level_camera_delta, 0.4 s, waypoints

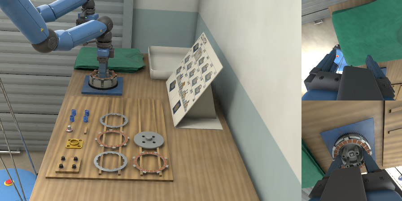R -167 705 1625, 0 100 0, -2 0 -100, 68. L -278 640 1919, 0 100 0, 94 0 -35, 94. Base. Camera 777, 3 46 89, 100 -7 0

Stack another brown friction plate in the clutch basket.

R499510500500500500503 L500500500 B500500500
